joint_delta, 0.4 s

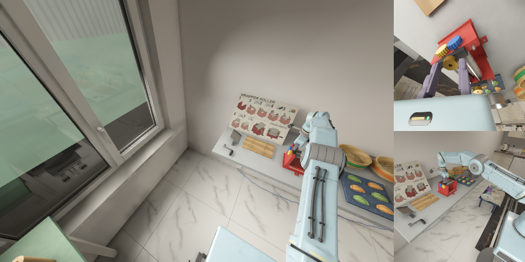R joints 0 69 -13 34 -15 93 75, 776 -43 149, 0 0 -100, 94 -35 0, 36. Torso joints 575. Base. Camera 13 226 749, 64 37 -67, 50 -87 0

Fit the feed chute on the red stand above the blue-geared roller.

R479475524534524486493497 B500500500
